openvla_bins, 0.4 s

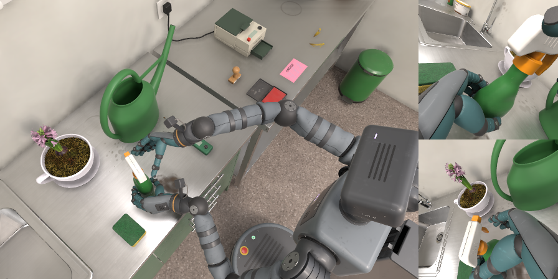R -197 69 900, -55 82 14, -62 -52 59, 96, tips 15 -12 123, 21 106 124, 4 106 126, -13 107 122, -28 105 102. L -223 157 1007, -51 -45 74, 83 -48 29, 46, tips 15 -15 124, 21 -76 125, 3 -76 126, -13 -76 121, -28 -73 109. Camera 1037, 4 -46 -89

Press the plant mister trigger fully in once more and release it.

160 96 117 128 128 128 255 128 128 128 128 128 128 128 128 128 128 128 128 128 129 128 113 120 126 130 108 90 82 128 128 128 128 128 128 128 128 128 128 128 128 128 128 128
